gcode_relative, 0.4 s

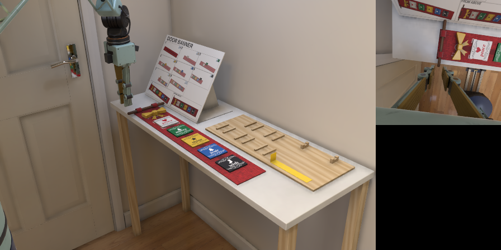R 742 675 82, 0 0 -100, -1 -100 0, 26. Base. Camera 103 -730 699, 50 74 -44, 82 -57 -4

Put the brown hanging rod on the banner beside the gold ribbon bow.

G91 G1 X-48.7 Y0.6 Z60.8 A0.2 B-0.1 C0.1 S70.3
